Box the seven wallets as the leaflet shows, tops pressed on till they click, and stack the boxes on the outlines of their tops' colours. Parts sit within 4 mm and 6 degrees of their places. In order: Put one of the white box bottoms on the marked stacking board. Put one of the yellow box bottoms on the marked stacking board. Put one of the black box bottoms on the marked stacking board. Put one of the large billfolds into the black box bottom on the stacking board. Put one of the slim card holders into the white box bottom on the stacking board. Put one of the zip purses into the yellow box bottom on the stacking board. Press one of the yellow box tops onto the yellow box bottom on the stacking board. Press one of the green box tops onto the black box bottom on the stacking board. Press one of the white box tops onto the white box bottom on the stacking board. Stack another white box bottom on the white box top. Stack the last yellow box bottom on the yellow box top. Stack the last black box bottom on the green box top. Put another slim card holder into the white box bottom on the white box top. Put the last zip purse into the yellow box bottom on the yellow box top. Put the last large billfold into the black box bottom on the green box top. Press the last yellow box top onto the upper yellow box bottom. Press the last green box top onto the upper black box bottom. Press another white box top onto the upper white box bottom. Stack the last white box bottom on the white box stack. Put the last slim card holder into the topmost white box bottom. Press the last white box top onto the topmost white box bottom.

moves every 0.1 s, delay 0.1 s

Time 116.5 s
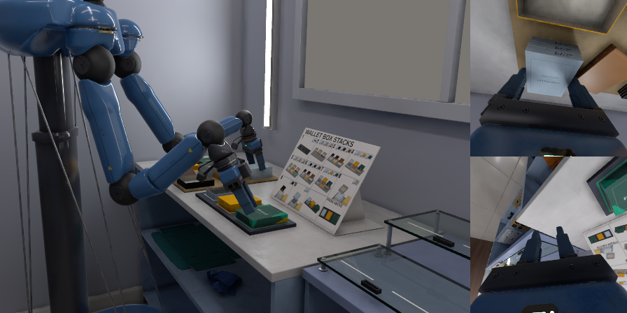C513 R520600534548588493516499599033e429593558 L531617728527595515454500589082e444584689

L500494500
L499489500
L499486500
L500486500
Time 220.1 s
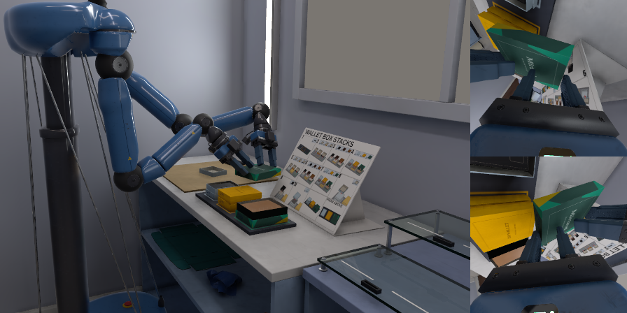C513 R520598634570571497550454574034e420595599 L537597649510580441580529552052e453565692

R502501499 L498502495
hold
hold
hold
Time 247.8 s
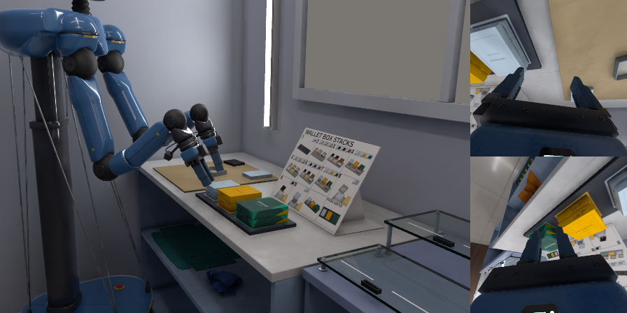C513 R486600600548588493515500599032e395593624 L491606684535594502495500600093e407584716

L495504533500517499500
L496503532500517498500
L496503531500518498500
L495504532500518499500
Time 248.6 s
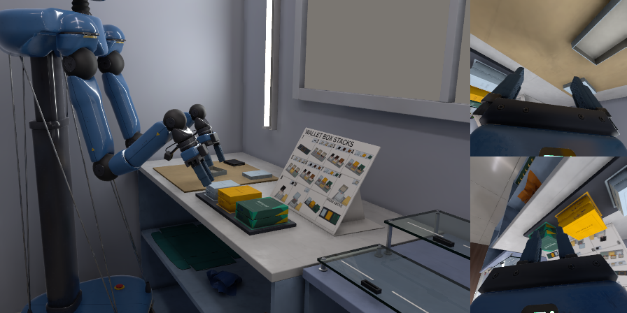C513 R486600600548588493515500599032e395593624 L486609712535591480547501588093e395592733

L493505539500517498500
L493506541499517499500
L494507538499515499500
L495508534500511499500
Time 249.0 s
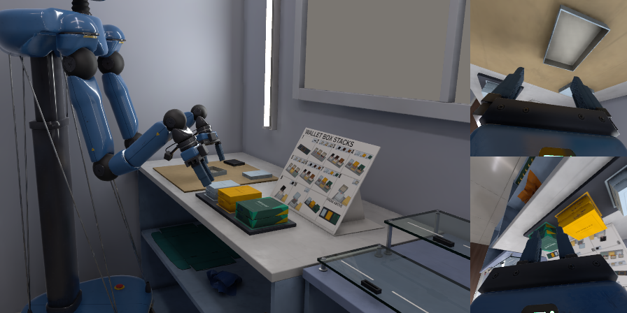C513 R486600600548588493515500599032e395593624 L482612729531590470569500573093e392593739

L495510525500507500500
L497510515500504500500
L499507506
L500503502
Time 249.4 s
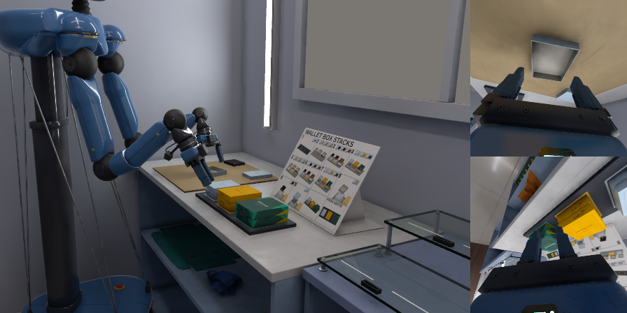C513 R486600600548588493516500599032e395593624 L480616738528590467576500565093e391593742

hold
hold
hold
L500504499
L500510499500499500500
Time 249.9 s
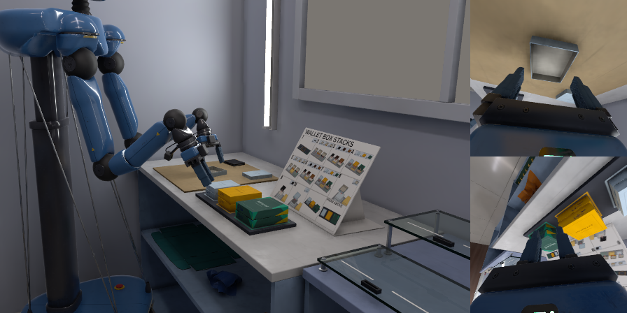C513 R486600600548588493516500599032e395593624 L481616739528590467575500566093e391593742

L500515500
L500517500
L499513500
L499508500500500499500
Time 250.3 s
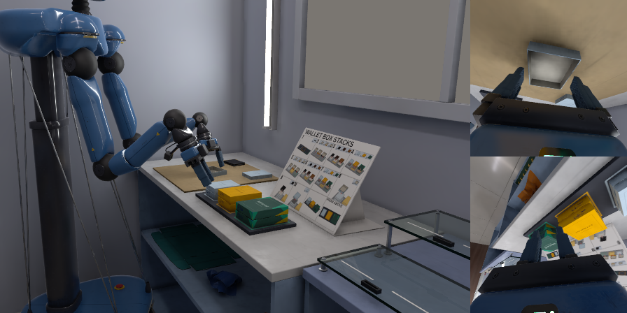C513 R486600600548588493516500599032e395593624 L481622738529590467575500566093e389593742

hold
L500501500
hold
L500500500500500500480
hold
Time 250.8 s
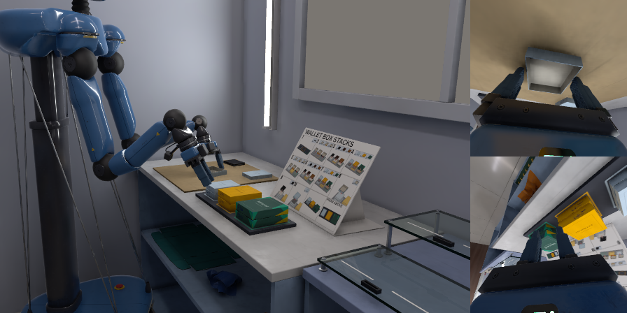C513 R486600600548588493516500599032e395593624 L481625738529590467575500566093e388593742

hold
hold
hold
hold
hold
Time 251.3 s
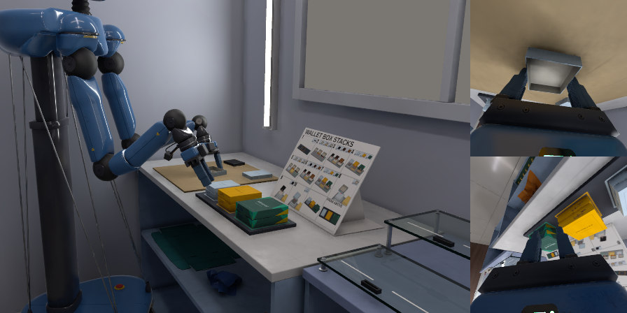C513 R486600600548588493516500599032e395593624 L481625738529590467575500566078e388593742

hold
L500497500
L500492500
L500487500
L500485500
L500488500
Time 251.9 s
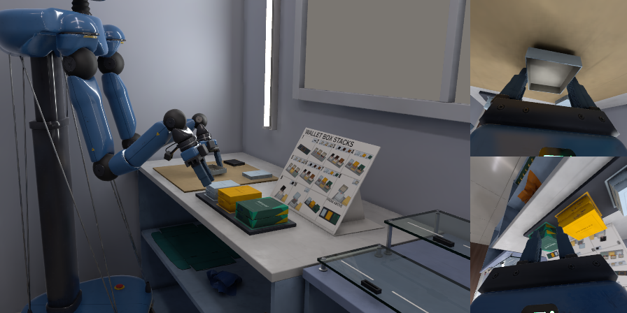C513 R486600600548588493516500599032e395593624 L481622738529590467575499566078e389593742

hold
hold
hold
L500496495500499500500
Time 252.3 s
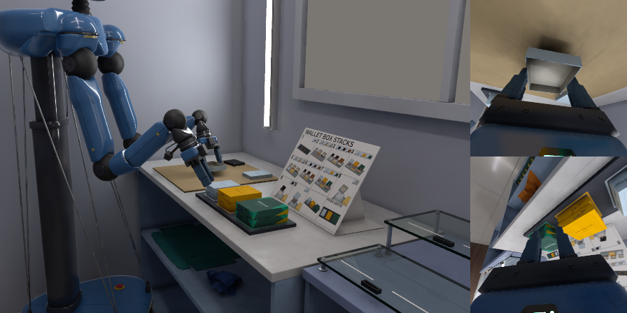C513 R486600600548588493516500599032e395593624 L481619738529590467575500566078e390593742

L501491488500497500500
L503489475500492500500
L506488463500488500500
L506488457500485500500
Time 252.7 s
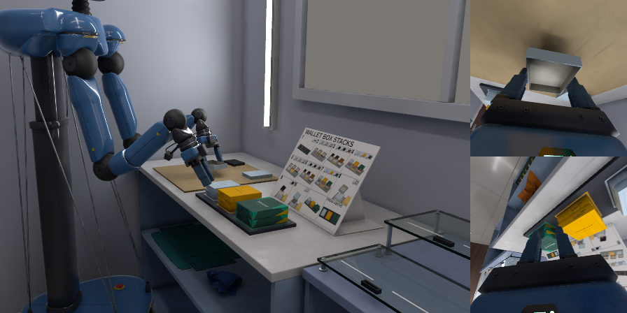C513 R486600600548588493516500599032e395593624 L482616733531590469571500571078e390593740

L507489456499482500500
L506491459499481500500
L506491462499482500500
L505491464500482500500
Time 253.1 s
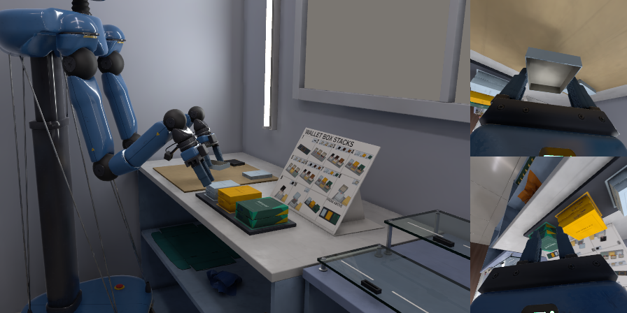C513 R486600600548588493516500599032e395593624 L485611714538590479550500587078e391593735

L505492465500481500500
L505493465500481500500
L505493466499482500500
L505492466499482499500
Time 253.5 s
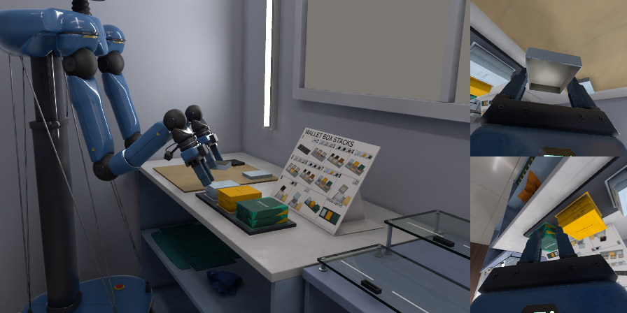C513 R486600600548588493516500599032e395593624 L488608699542590490523500597078e396591728

L505492466500481500500
L505492465500481500500
L505492464500482500500
L505492463500482500500
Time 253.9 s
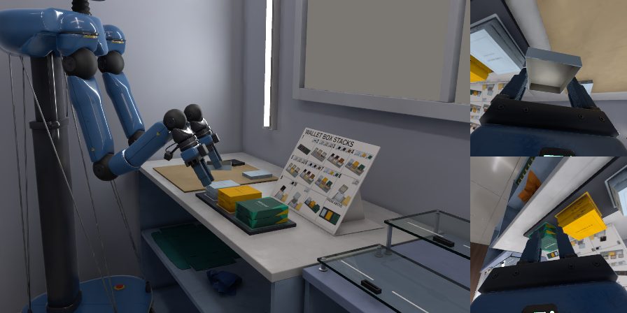C513 R486600600548588493516500599032e395593624 L490604684544590502495500600078e403587718

L505491460499481500500
L506492456499482500500
L507495454500483500500
L505505461500487500500
